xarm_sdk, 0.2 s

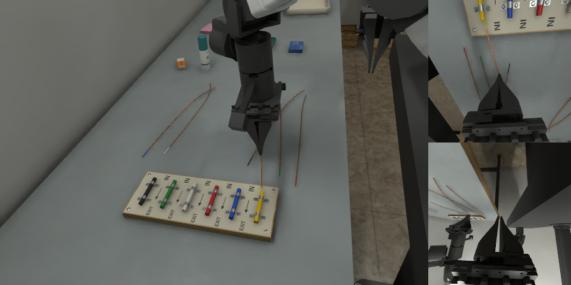R 223 -184 880, 4 74 -67, -100 8 3, 4. L 402 65 826, -7 -4 -100, 99 11 -8, 0. Camera 290 520 1214, 32 -72 -61, -94 -33 -10
right.set_servo_cartesian([223.4, -184.4, 880.2, 177.4, 48.2, -96.6])
right.set_gripper_position(40)
left.set_servo_cartesian([402.0, 64.9, 825.5, -175.5, 1.8, 96.2])
left.set_gripper_position(0)

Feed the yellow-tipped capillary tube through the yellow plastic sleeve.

right.set_servo_cartesian([223.4, -184.3, 880.3, 177.4, 48.2, -96.5])
left.set_servo_cartesian([392.8, 74.3, 825.5, -177.3, 1.3, 92.0])
